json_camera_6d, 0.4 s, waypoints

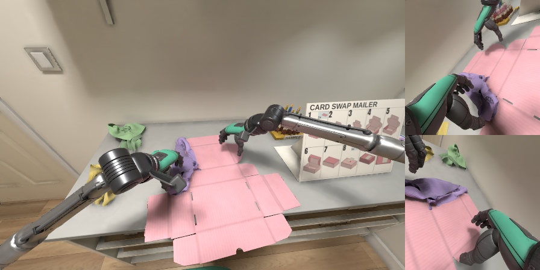R 116 50 568, -1 75 67, -66 -51 55, 78, tips 15 1 125, 21 93 126, 4 94 126, -12 94 122, -27 95 107. L -96 132 449, 2 70 71, -31 68 -66, 73, tips 15 -3 124, 21 -91 125, 4 -91 125, -13 -91 121, -27 -90 109. Base. Head -6 33. Camera 488, 1 -75 -66
{"right": {"position": [0.116, 0.050, 0.568], "rotation": [-0.749, 0.434, -0.501, -0.663, -0.505, 0.553], "gripper": 0.078, "thumb": [0.015, 0.001, 0.125], "index": [0.021, 0.093, 0.126], "middle": [0.004, 0.094, 0.126], "ring": [-0.012, 0.094, 0.122], "little": [-0.027, 0.095, 0.107]}, "left": {"position": [-0.096, 0.132, 0.449], "rotation": [0.951, 0.205, -0.231, -0.308, 0.681, -0.665], "gripper": 0.073, "thumb": [0.015, -0.003, 0.124], "index": [0.021, -0.091, 0.125], "middle": [0.004, -0.091, 0.125], "ring": [-0.013, -0.091, 0.121], "little": [-0.027, -0.090, 0.109]}, "base": [0.000, 0.000, 0.000], "head": [-0.102, 0.579]}

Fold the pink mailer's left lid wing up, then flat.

{"right": {"position": [0.124, 0.053, 0.499], "rotation": [-0.741, 0.439, -0.508, -0.672, -0.495, 0.551], "gripper": 0.078, "thumb": [0.015, 0.000, 0.125], "index": [0.021, 0.093, 0.126], "middle": [0.004, 0.094, 0.126], "ring": [-0.012, 0.094, 0.122], "little": [-0.027, 0.095, 0.107]}, "left": {"position": [-0.092, 0.140, 0.456], "rotation": [1.000, 0.006, 0.015, 0.007, 0.680, -0.733], "gripper": 0.073, "thumb": [0.015, -0.003, 0.124], "index": [0.021, -0.091, 0.125], "middle": [0.004, -0.091, 0.125], "ring": [-0.013, -0.092, 0.121], "little": [-0.027, -0.092, 0.108]}, "base": [0.000, 0.000, 0.000], "head": [-0.099, 0.579]}
